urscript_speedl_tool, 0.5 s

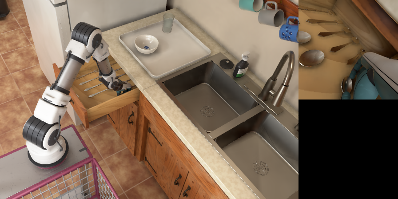R -48 1397 1196, 6 99 -10, 61 4 79, 20, tips 17 22 106, 17 69 107, 6 44 69, -10 40 60. Camera 2121, 6 76 64, 100 -7 0

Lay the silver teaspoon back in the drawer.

speedl(in_tool([-0.003, -0.024, -0.035, 0.05, 0.00, 0.43]), a=5)
rq_move(244)
set_thumb([0.001, 0.003, 0.000])
set_index([0.001, -0.002, 0.001])
set_middle([0.000, 0.002, -0.009])
set_ring([0.000, 0.002, -0.006])
